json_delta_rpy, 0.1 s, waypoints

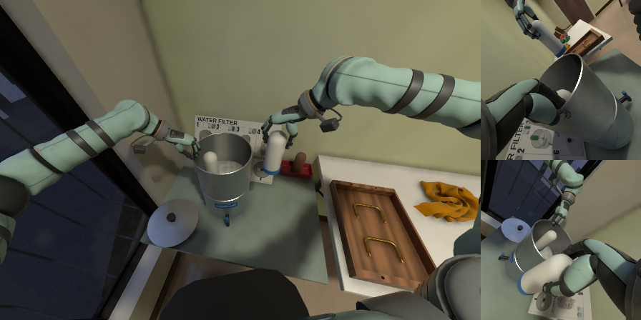R 425 -170 436, 0 0 -100, 59 81 0, 46, tips 14 10 105, 18 69 105, 3 68 105. L 511 85 328, 0 -14 -99, -1 99 -14, 0, tips 13 -35 104, 18 -44 105, 3 -43 105. Base. Camera 104 -14 727, 67 -11 -73, -16 -99 1

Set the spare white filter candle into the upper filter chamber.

{"right": {"position": {"x": 18.2, "y": 23.1, "z": 33.5}, "rotation": {"roll": 0.1, "pitch": -0.1, "yaw": -0.1}, "grip": 0.38, "thumb": {"thumb_x": 0.0, "thumb_y": 15.0, "thumb_z": -2.0}, "index": {"index_x": -1.0, "index_y": -10.0, "index_z": -1.0}, "middle": {"middle_x": 1.0, "middle_y": -4.0, "middle_z": -1.0}}, "left": {"position": {"x": -0.1, "y": 0.4, "z": 0.5}, "rotation": {"roll": 0.0, "pitch": -0.1, "yaw": 0.1}, "thumb": {"thumb_x": 5.0, "thumb_y": -38.0, "thumb_z": -27.0}, "index": {"index_x": -1.8, "index_y": 26.7, "index_z": -17.8}, "middle": {"middle_x": 2.1, "middle_y": 18.5, "middle_z": -12.7}}, "base": {"forward": 0.2, "left": -0.4, "turn_left": 0.0}}
